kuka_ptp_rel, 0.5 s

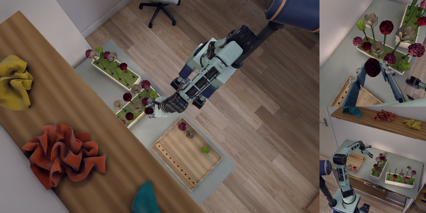R joints -41 18 -44 100 -14 48 58, 572 -66 283, 32 -38 -87, -76 -64 0, 40. Torso joints 302. Base. Camera 647 80 1260, -13 -12 -98, -66 75 0

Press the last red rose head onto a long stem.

PTP_REL {A1 10.29, A2 -0.44, A3 -2.22, A4 -8.85, A5 3.48, A6 7.29, A7 -7.61}
GRIP(38.2)
